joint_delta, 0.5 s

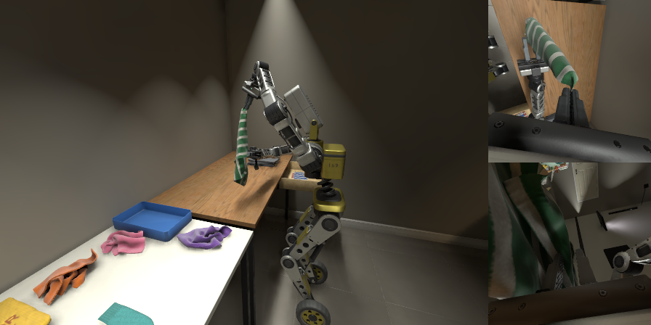R joints 68 21 -75 107 15 5 -122, 391 164 1141, 7 96 26, -100 7 0, 22. L joints 147 23 -85 64 -64 109 -56, 402 108 1394, 45 -17 -88, 83 -27 48, 3. Torso joints 383. Base. Camera 42 1211 1430, 32 -90 -29, -95 -32 -3

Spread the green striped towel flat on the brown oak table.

L500500500500500500500498 B500500500
